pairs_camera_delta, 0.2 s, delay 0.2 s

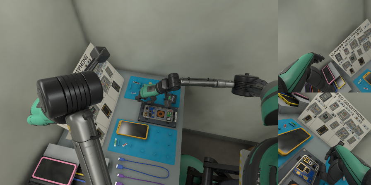R 30 54 833, -10 54 84, -99 -16 -1, 9, tips 17 30 106, 18 64 108, 6 43 74, -10 40 66, -21 39 60. L -179 66 394, 1 55 83, 94 29 -20, 96, tips 15 12 123, 21 -106 124, 4 -106 125, -13 -107 122, -28 -104 102. Base. Camera 1617, -1 -55 -84

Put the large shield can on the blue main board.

R: position x=-3 y=-28 z=+20 rotation rx=+0.1 ry=-9.7 rz=-18.8 grip=+3 thumb thumb_x=+0 thumb_y=-1 thumb_z=+0 index index_x=+0 index_y=+2 index_z=+0 middle middle_x=+0 middle_y=+0 middle_z=+0 ring ring_x=+0 ring_y=+0 ring_z=-1 little little_x=+0 little_y=+0 little_z=-1 | L: position x=+0 y=+0 z=+0 | base forward=+0 left=+0 turn_left=+0.0
